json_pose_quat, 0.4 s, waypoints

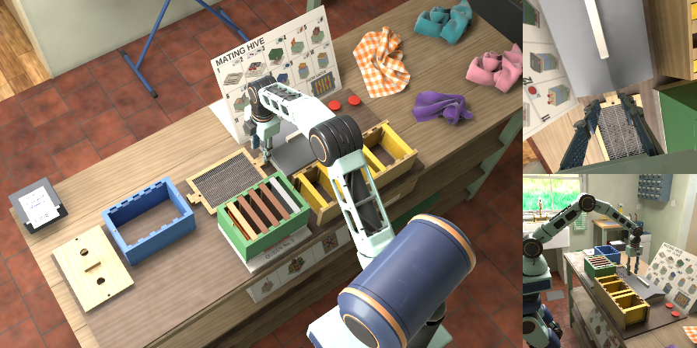R 626 -57 948, 0 1 -100, -100 -1 0, 44. Base. Camera -152 502 2403, 42 -30 -86, -56 -83 2
{"arm": {"position": [0.626, -0.057, 0.948], "rotation": [0.005, -0.710, 0.705, 0.002], "gripper": 0.044}, "base": [0.000, 0.000, 0.000]}

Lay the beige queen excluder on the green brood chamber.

{"arm": {"position": [0.624, -0.059, 0.898], "rotation": [0.006, -0.710, 0.704, 0.001]}}
